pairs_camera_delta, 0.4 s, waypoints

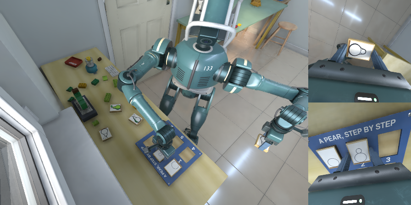R 39 259 787, -4 62 78, -63 -62 46, 54. L 519 185 726, 2 67 74, -61 60 -52, 72. Base. Camera 798, 5 -63 -78

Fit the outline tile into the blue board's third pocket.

R: position x=-2 y=+1 z=+1 rotation rx=-0.3 ry=+0.1 rz=+0.4 grip=+20 | L: position x=-8 y=+0 z=+0 rotation rx=+0.1 ry=-0.4 rz=+0.3 grip=-9 | base forward=+0 left=+0 turn_left=+0.0
